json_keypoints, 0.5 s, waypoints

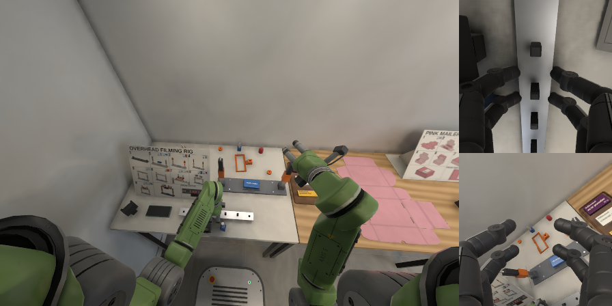R 459 -198 1254, 87 -1 -50, -33 -77 -55, 45, tips 19 -31 147, 18 30 146, -18 30 146, -18 -30 146. L 397 92 824, 0 0 -100, 100 -1 0, 34, tips 19 24 146, 18 -26 145, -18 -25 146, -18 24 145. Base. Camera 109 5 1667, 63 4 -77, 7 -100 0
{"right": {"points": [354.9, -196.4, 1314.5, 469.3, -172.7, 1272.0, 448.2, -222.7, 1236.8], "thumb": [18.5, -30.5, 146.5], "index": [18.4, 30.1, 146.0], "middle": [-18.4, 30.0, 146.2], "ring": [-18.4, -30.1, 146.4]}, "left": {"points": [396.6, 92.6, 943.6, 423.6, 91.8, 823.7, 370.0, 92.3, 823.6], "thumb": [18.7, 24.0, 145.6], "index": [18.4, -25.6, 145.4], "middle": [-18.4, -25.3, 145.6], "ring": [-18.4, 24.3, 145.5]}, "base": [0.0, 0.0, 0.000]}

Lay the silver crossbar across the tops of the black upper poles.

{"right": {"points": [354.7, -196.5, 1314.5, 469.0, -173.0, 1272.0, 448.1, -222.7, 1236.9], "thumb": [18.5, -30.1, 146.5], "index": [18.4, 30.2, 146.0], "middle": [-18.4, 30.1, 146.1], "ring": [-18.4, -30.2, 146.4]}, "left": {"points": [451.5, 34.8, 1121.3, 471.1, 35.0, 1001.3, 432.4, 35.3, 1001.2], "thumb": [18.6, 1.2, 136.2], "index": [18.4, 7.7, 130.9], "middle": [-18.4, 8.9, 131.0], "ring": [-18.4, -8.7, 130.9]}, "base": [-0.1, -0.1, 0.000]}
